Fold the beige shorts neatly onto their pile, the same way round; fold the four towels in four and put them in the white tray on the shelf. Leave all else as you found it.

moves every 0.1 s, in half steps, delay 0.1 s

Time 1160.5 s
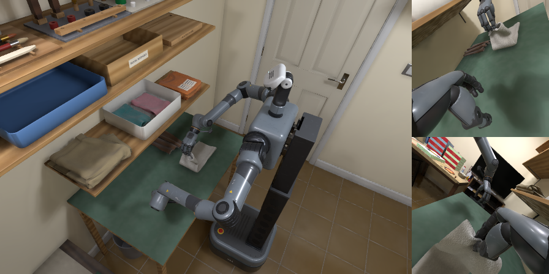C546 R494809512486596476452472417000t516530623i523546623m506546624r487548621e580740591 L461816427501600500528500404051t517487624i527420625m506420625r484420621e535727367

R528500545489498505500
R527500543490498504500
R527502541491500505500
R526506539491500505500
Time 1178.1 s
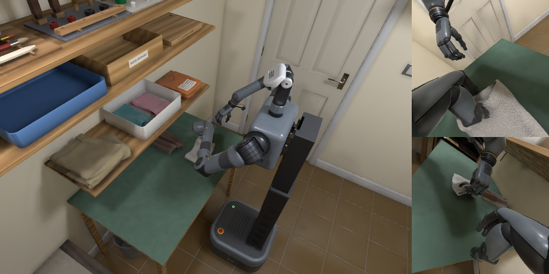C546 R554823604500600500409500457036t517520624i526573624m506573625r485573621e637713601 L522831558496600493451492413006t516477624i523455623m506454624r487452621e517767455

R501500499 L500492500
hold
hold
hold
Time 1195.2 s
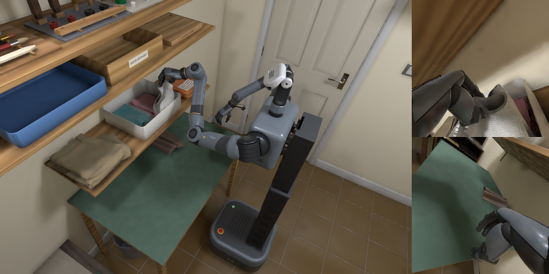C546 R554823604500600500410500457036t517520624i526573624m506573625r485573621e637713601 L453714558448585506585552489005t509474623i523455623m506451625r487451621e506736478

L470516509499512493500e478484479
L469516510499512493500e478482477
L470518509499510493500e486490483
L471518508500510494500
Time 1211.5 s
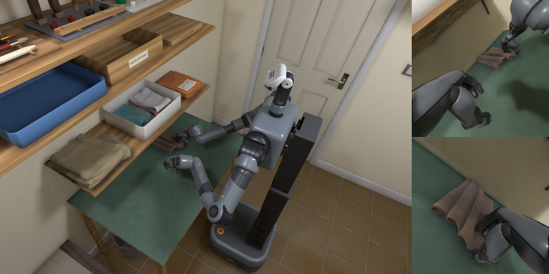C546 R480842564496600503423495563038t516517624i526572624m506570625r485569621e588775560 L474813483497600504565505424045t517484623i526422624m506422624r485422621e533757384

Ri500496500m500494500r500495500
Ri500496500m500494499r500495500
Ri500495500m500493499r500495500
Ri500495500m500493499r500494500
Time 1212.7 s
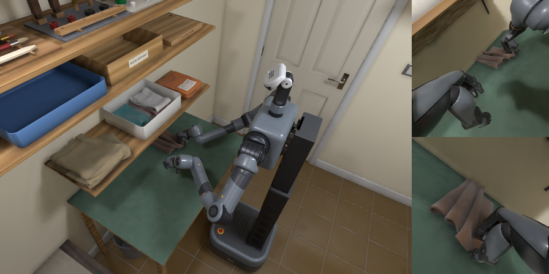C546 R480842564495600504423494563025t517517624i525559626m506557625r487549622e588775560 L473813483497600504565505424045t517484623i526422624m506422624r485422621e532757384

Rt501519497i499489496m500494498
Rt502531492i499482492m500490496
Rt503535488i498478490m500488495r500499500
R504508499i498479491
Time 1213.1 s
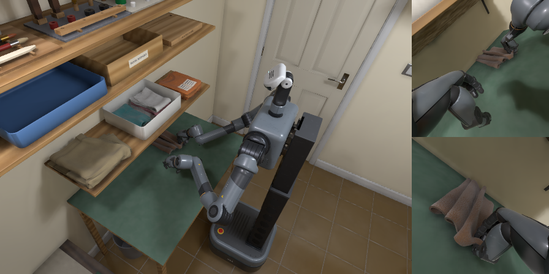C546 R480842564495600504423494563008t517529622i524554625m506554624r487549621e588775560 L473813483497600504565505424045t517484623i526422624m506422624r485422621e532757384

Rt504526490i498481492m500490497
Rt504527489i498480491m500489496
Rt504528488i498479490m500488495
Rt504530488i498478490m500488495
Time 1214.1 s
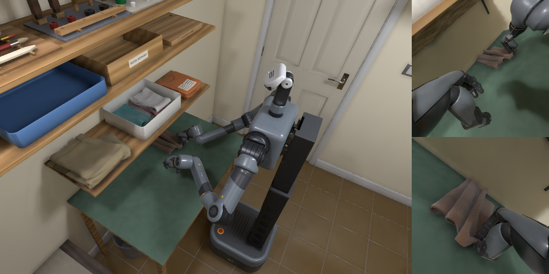C546 R480842564495600504423494563001t516532623i524549624m506550625r487548621e588775560 L473813483497600504565505424045t517484623i526422624m506422624r485422621e533757384

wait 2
R510488505
R518474508499502499500
R522470512499504499500
R524472514499504499500
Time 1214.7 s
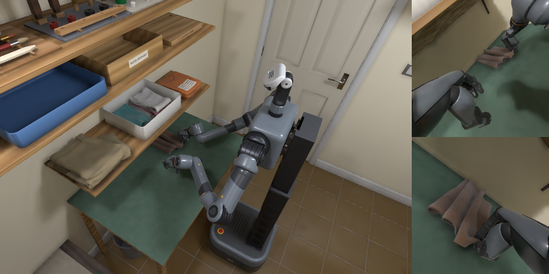C546 R482839565496600503423495564001t516531623i524549624m506549625r487548621e591775561 L473813483497600504565505424045t517484623i526422624m506422624r485422621e533757384

R525476518
R523480519500502500500
R525484523500504500500
R529486525
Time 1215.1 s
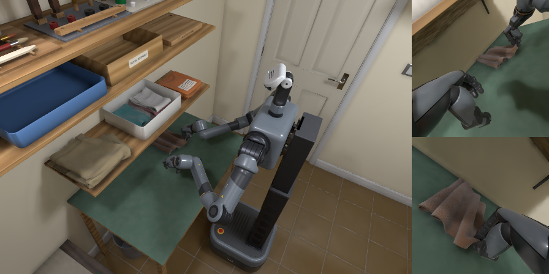C546 R487834569496600503425495566001t516531623i524549624m506549625r487548621e596776564 L473813483497600504565505424045t517484623i526422624m506422624r485422621e532757384

R533488529500504500500
R530492529
R518496519
R507500507
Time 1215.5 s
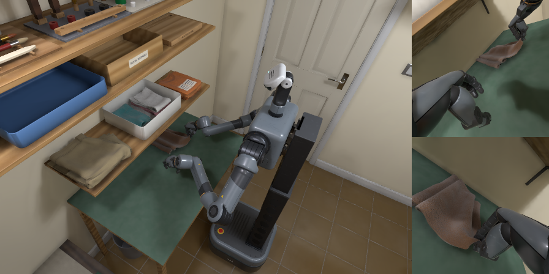C546 R494832575496600503426495567001t516532623i524549624m506549625r487548621e603776567 L473813483497600504565505424045t517484623i526422624m506422624r485422621e532757384

hold
hold
hold
hold
R515496513500502500500e512494513
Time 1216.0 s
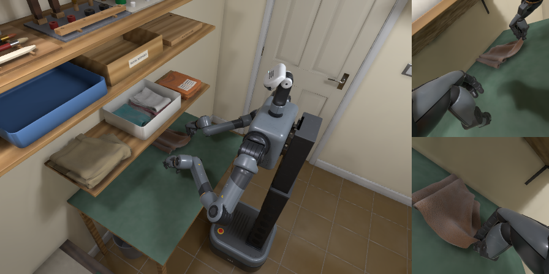C546 R494832575496600503426495567001t516532623i524549624m506549625r487548621e604776568 L473813483497600504565505424045t517484623i526422624m506422624r485422621e532757384

R529494528500504500500
R536496532500504500500
R536496529
R537496528500504500500
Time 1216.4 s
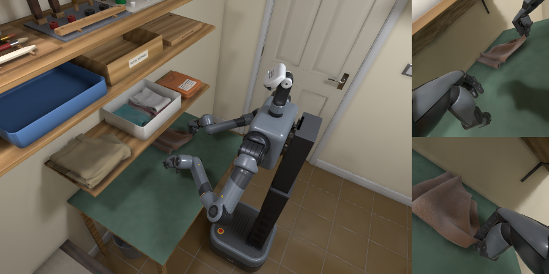C546 R499831580496600503428495569001t516532623i524549624m506549625r487548621e608775570 L473813483497600504565505424045t517484623i526422624m506422624r485422621e533757384

R536496529
R537496528500504500500
R539496530
R536498527500504500500
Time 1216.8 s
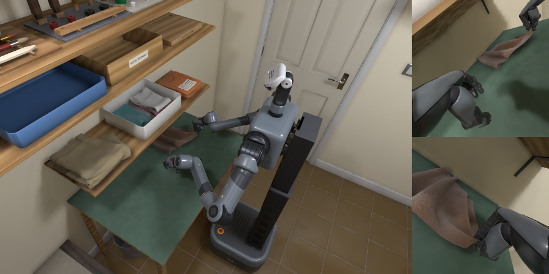C546 R507830586496600503430495571001t516532623i524549624m506549625r487548621e616774573 L473813483497600504565505424045t517484623i526422624m506422624r485422621e533757384

R536498527500504500500
R537500525500504500500e534488512
R537500525500504500500
R540500525501504499500
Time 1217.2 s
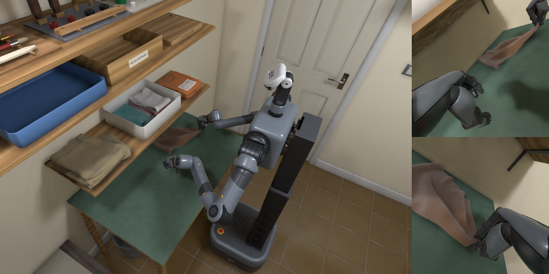C546 R514830592496600503431495573001t516532623i524549624m506549625r487548621e623772575 L473813483497600504565505424045t517484623i526422624m506422624r485422621e532757384

R540498525500504500500
R540500523500504500500
R540500523500504500500
R542502521500504500500
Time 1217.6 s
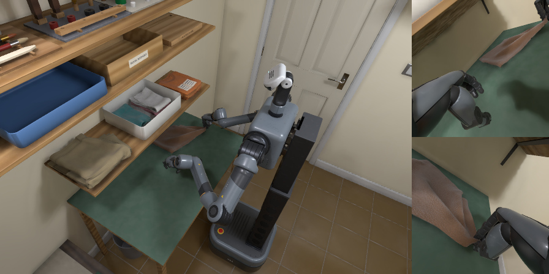C546 R523829597496600504434495575001t516532623i524549624m506549625r487548621e631769576 L473813483497600504565505424045t517484623i526422624m506422624r485422621e532757384

R542500521500504500500t505533486
R540502520500504500500
R542502521501504499500
R542502518501504499500e534480504
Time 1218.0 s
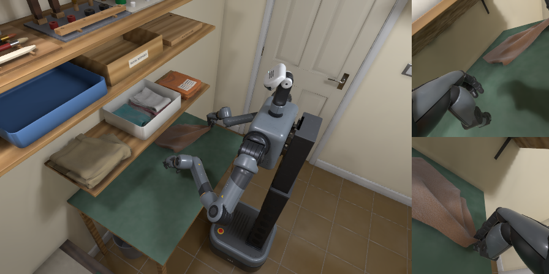C546 R532830602496600504436495577001t516532623i524549624m506549625r487548621e638767576 L473813483497600504565505424045t517484623i526422624m506422624r485422621e532757384

R540500517500504500500
R527500511
hold
hold
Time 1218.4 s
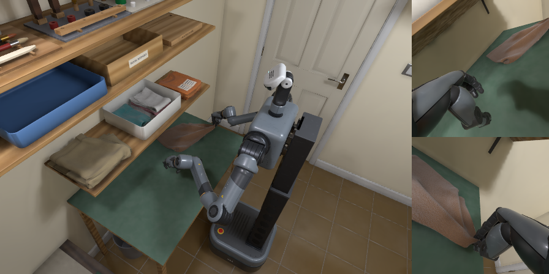C546 R540830605497600504438495578001t516532623i524549624m506549625r487548621e645763576 L473813483497600504565505424045t517484623i526422624m506422624r485422621e532757384

hold
hold
hold
L501510524
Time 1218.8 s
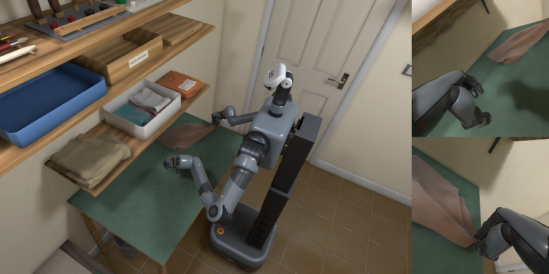C546 R540830605497600504438495578001t516532623i524549624m506549625r487548621e645763576 L473813483497600504565505424045t517484623i526422624m506422624r485422621e533757384

L500522547499500499500
L499526558
L499526558496500498500
L501524557
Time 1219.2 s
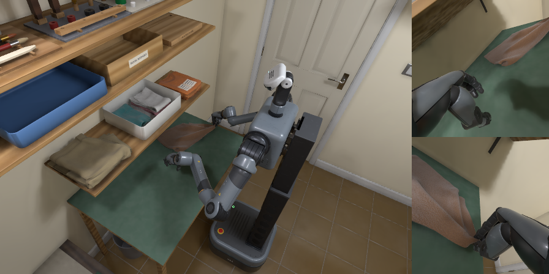C546 R540830605497600504438495578001t516532623i524549624m506549625r487548621e645763576 L473817493498600503565504424045t517484623i526422624m506422624r485422621e530763391

L502522558499500499500
L502524558499500499500
L501524557
L501522557499500499500
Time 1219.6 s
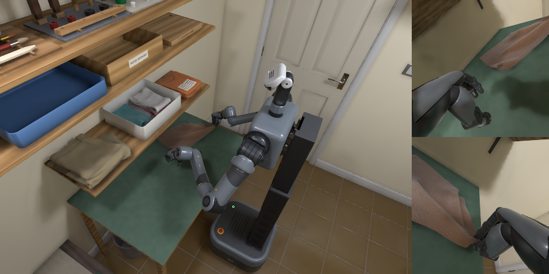C546 R540830605497600504438495578001t516532623i524549624m506549625r487548621e645763576 L474823505499600501565501424045t517484623i526422624m506422624r485422621e527769403

L501522557
L501522557499498499500
L502522558497500500500
L501520559497500500500
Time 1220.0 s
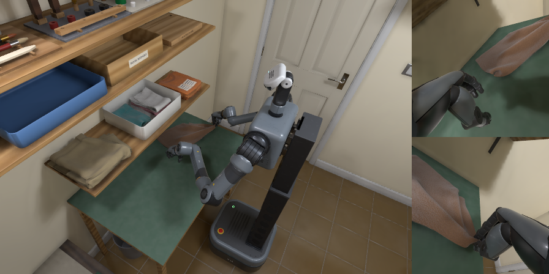C546 R540830605497600504438495578001t516532623i524549624m506549625r487548621e645763576 L474828517501600499565499424045t517484623i526422624m506422624r485422621e525773415

L501520559497500497500
L502520558
L502518558499500499500
L502518558499500499500
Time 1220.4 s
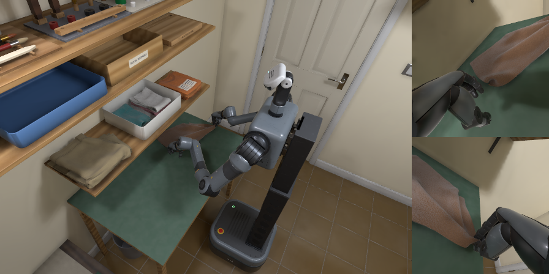C546 R540830605497600504438495578001t516532623i524549624m506549625r487548621e645763576 L474832530502600497565496424045t517484623i526422624m506422624r485422621e523774429

L501516554499500499500
L502510534
hold
L500500500500500500500
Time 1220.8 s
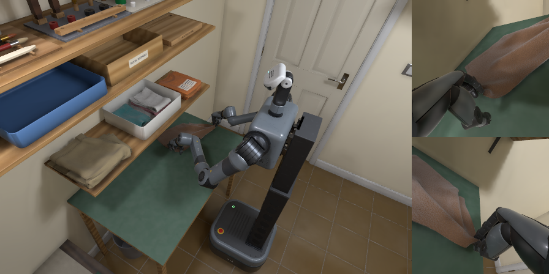C546 R540830605497600504438495578001t516532623i524549624m506549625r487548621e645763576 L474835540504600496565495424045t517484623i526422624m506422624r485422621e522774440

hold
hold
L499510501
L500520503
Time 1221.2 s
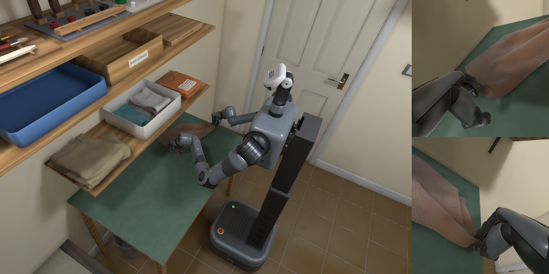C546 R540830605497600504438495578001t516532623i524549624m506549625r487548621e645763576 L474835539504600496565495424045t517484623i526422624m506422624r485422621e522774440

L500524503
L500522503
L500514503
hold
